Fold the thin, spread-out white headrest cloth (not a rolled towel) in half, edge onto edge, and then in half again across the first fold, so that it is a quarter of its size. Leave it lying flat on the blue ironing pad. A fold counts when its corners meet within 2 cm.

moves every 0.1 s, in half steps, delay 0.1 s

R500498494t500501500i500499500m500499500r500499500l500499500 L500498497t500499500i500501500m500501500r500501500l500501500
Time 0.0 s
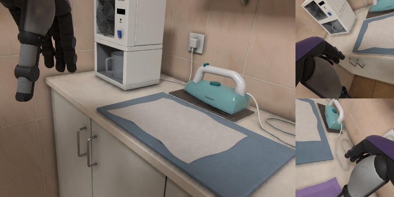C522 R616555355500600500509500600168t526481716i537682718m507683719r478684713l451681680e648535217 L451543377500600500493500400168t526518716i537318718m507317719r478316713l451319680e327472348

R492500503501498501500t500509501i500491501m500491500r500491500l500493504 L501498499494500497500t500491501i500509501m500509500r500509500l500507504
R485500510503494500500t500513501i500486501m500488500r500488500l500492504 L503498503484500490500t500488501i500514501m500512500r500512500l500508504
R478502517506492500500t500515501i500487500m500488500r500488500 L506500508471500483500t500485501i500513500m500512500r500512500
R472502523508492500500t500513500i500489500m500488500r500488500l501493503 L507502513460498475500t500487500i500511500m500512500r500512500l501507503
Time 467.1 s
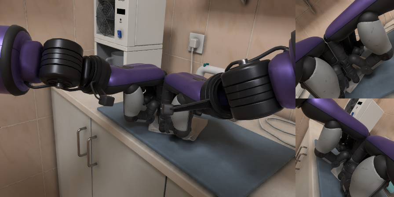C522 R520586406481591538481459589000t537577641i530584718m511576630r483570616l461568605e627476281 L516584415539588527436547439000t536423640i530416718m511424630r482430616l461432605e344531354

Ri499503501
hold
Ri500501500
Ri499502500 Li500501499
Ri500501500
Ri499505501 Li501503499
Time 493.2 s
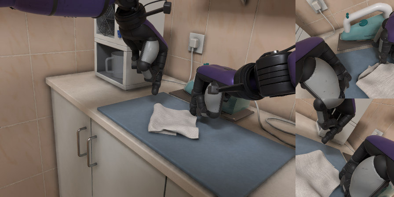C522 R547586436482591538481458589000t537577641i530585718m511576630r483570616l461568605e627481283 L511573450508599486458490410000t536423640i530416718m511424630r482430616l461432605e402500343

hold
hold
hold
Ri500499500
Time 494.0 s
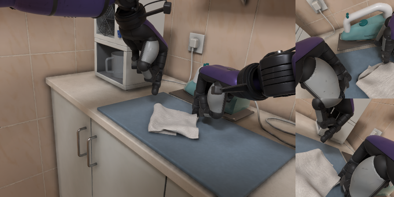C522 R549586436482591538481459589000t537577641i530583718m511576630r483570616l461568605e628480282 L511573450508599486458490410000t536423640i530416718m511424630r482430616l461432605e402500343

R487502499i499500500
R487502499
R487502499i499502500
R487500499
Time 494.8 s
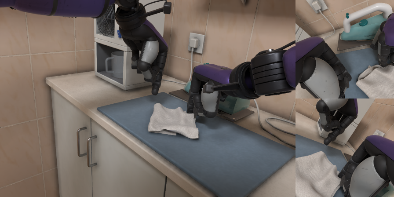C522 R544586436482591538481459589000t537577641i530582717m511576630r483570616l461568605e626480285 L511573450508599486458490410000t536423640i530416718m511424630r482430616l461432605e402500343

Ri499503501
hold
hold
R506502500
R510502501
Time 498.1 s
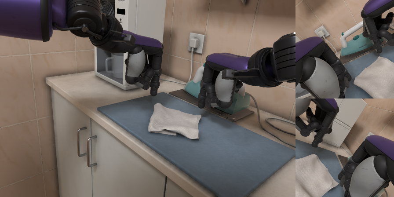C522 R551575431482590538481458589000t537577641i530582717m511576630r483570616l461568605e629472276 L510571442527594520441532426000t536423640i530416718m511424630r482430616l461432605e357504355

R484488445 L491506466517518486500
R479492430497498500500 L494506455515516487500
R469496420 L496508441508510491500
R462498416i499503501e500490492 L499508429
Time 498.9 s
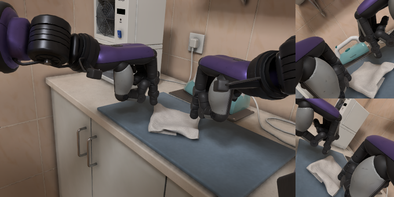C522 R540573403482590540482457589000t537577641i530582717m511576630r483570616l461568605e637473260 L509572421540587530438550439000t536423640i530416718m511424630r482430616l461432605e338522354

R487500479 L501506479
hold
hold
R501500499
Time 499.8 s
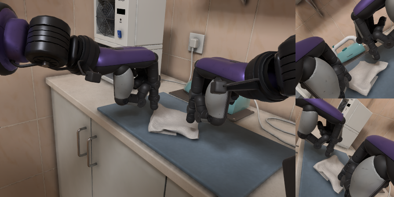C522 R537573399481591537481459589000t537577641i530582717m511576630r483570616l461568605e637472259 L509573417539588528437548439000t536423640i530416718m511424630r482430616l461432605e338522354

hold
hold
R497504506
R495512511
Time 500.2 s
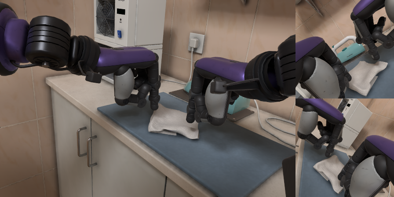C522 R537573399481591537481459589000t537577641i530582717m511576630r483570616l461568605e637472259 L510573417539588528437548439000t536423640i530416718m511424630r482430616l461432605e338522354

R495524514
R495528514
R497532509503500500500
R499534501
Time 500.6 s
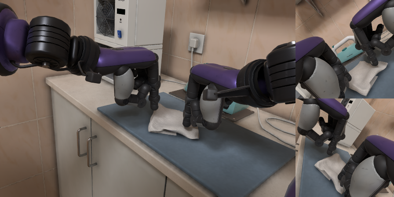C522 R536579403482591536480460590000t537577641i530582717m511576630r483570616l461568605e635474264 L510573417539587528437548439000t536423640i530416718m511424630r482430616l461432605e338522354

R501526499
R503516497
R501510496
Ri500502501
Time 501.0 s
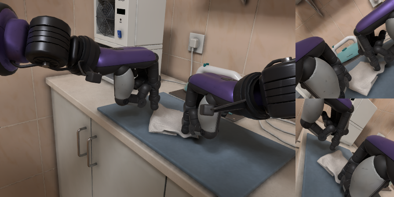C522 R536585403482591537480459589000t537577641i530582717m511576630r483570616l461568605e636479266 L510573417539588528437548439000t536423640i530416718m511424630r482430616l461432605e338522354

hold
Ri500501500
hold
hold
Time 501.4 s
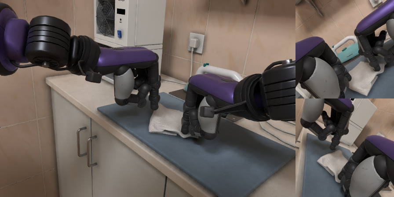C522 R536585403482591538480459589000t537577641i530584718m511576630r483570616l461568605e636480266 L510573417539588528437548439000t536423640i530416718m511424630r482430616l461432605e338522354

Ri500499500
R500500497
Ri499500500
R500502497i500501500
R500502497i500501500
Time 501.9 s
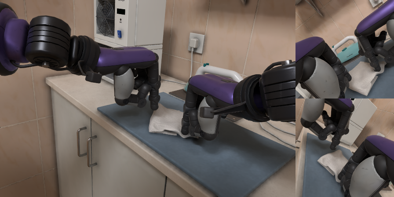C522 R536585403482591538480459589000t537577641i530583718m511576630r483570616l461568605e636481266 L510573417539588528437548439000t536423640i530416718m511424630r482430616l461432605e338522354

hold
R501500499i499503501
Ri499504501
R500500497
Ri499504501
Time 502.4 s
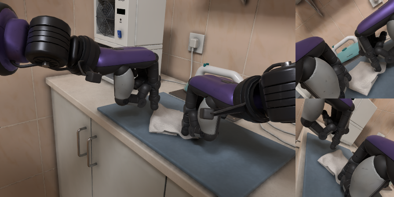C522 R536586403481591538480459589000t537577641i530581717m511576630r483570616l461568605e636481266 L510573417539588528437548439000t536423640i530416718m511424630r482430616l461432605e338522354

Ri499505502
Ri499506502
hold
hold
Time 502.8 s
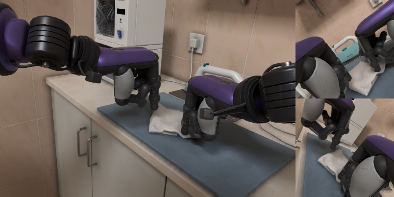C522 R536586403481591538480459589000t537577641i530585718m511576630r483570616l461568605e636481266 L510573417539588528437548439000t536423640i530416718m511424630r482430616l461432605e338522354

R501500499
Ri500501500
hold
Ri500499500
R500500497i500498500
hold
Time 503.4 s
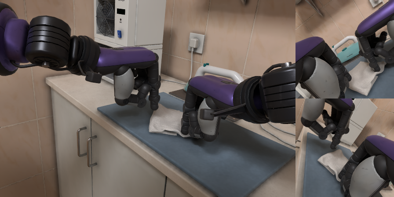C522 R536586403481591538480459589000t537577641i530586719m511576630r483570616l461568605e636481266 L510573417539588528437548439000t536423640i530416718m511424630r482430616l461432605e338522354

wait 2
R500502497
hold
Ri500499500
Ri500499500
R497502497
R493500499i500499500
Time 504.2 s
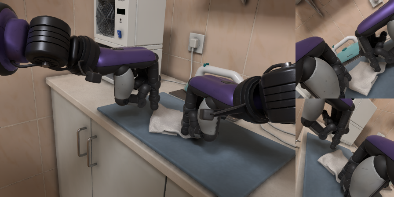C522 R536586403481591538481459589000t537577641i530584718m511576630r483570616l461568605e636481266 L510573417539588528437548439000t536423640i530416718m511424630r482430616l461432605e338522354

R489502500
R486502500
R486500500
R486500500
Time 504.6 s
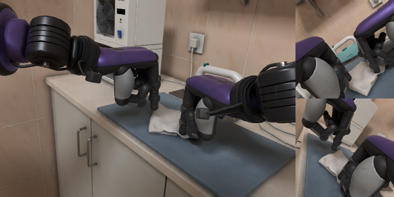C522 R534586404482591538480459589000t537577641i530583718m511576630r483570616l461568605e635481268 L510573417539588528437548439000t536423640i530416718m511424630r482430616l461432605e338522354

R486502500i500501500
R486502500
R486502500
R484502499i500499500
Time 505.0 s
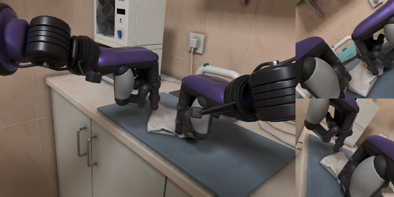C522 R531586404482591538481459589000t537577641i530583717m511576630r483570616l461568605e634480271 L510573417539588528437548439000t536423640i530416718m511424630r482430616l461432605e338522354

R486500497
R486502500i500501500
R489502500
hold
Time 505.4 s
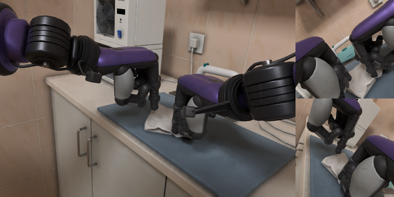C522 R528586405482591538481459589000t537577641i530582717m511576630r483570616l461568605e633480273 L510573417539588528437548439000t536423640i530416718m511424630r482430616l461432605e338522354

Ri500499500
Ri500497499
hold
Ri500498499
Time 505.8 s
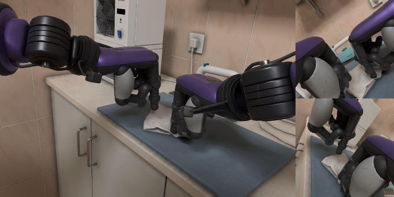C522 R528586405482591538481459589000t537577641i530582717m511576630r483570616l461568605e633480273 L510573417539588528437548439000t536423640i530416718m511424630r482430616l461432605e338522354

hold
R500486494i501496499 L497498503
R503468494i501495498 L497496511499500501500
R509448506 L498494528
R516440518i499504501 L498490545
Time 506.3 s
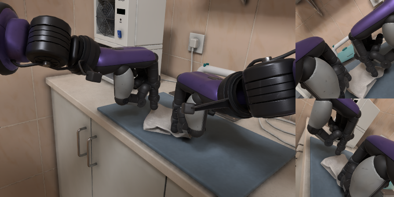C522 R528583405481591538481459589000t537577641i531579716m511576630r483570616l461568605e633479272 L509574418539588528437547439000t536423640i530416718m511424630r482430616l461432605e338521355

R525450538i499502501 L497494555
R531466552i500501501 L497496558500500500500
R532480562i500500501 L501496557500498500500
R532488565i499504501 L504494557499496501500
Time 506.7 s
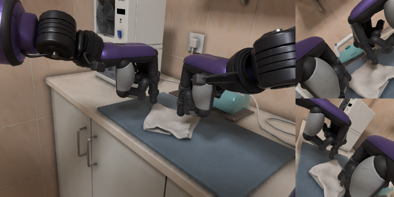C522 R533573412481591537480459589000t537577641i531580717m511576630r483570616l461568605e631470271 L509573430538589526435546439000t536423640i530416718m511424630r482430616l461432605e341516355

R529492562 L505494552490492504500
R528498558503502500500 L506492551485486507500
R523500548i499503501 L508490544480482512500
R516502538 L509490534480480514500
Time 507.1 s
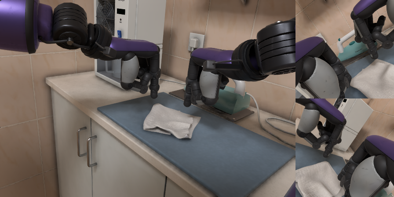C522 R539572426481591536480460590000t537576641i531580717m511576630r483570616l461568605e625466278 L510573442533592520437537432000t536423640i530416718m511424630r482430616l461432605e351508355

R510502530 L507492524480480514500
R506504525 L507492518480480514500
R505506521 L504496515480480514500
R505506518 L506496511480482514500
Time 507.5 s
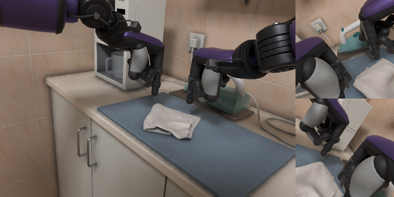C522 R542573434481591536480460589000t537577641i530581717m511576630r483570616l461568605e623467282 L511573447522597505444517419000t536423640i530416718m511424630r482430616l461432605e369501353

R503506514 L504496507483484514500
R500504511 L503496503486484514500
R500504508 L503496500489486511500
R499502504 L500498494492490509500
